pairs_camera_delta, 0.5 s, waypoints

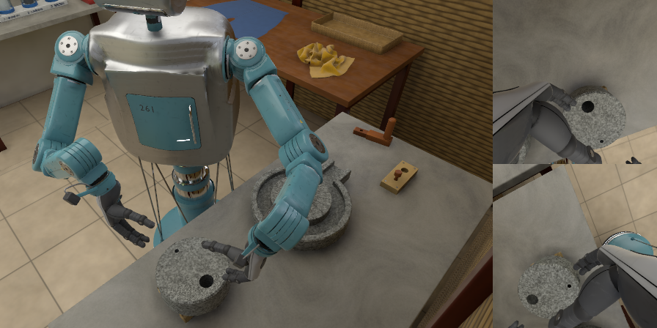R -235 160 822, 84 54 2, -38 55 75, 88, tips 15 -4 125, 21 99 126, 4 99 125. L -60 210 765, -83 8 56, -41 -77 -50, 89, tips 16 5 124, 22 -98 126, 4 -99 126. Base. Camera 863, -1 -72 -69

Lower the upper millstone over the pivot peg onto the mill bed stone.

R: position x=+20 y=+61 z=+57 rotation rx=+0.0 ry=-1.4 rz=-1.3 grip=-1 thumb thumb_x=+0 thumb_y=+0 thumb_z=+0 index index_x=+0 index_y=+0 index_z=+0 middle middle_x=+0 middle_y=+0 middle_z=+0 | L: position x=+15 y=+57 z=+62 rotation rx=+0.1 ry=-1.8 rz=-1.2 grip=+1 thumb thumb_x=+0 thumb_y=+0 thumb_z=+0 index index_x=+0 index_y=+0 index_z=+0 middle middle_x=+0 middle_y=+0 middle_z=+0 | base forward=+0 left=+0 turn_left=+0.1
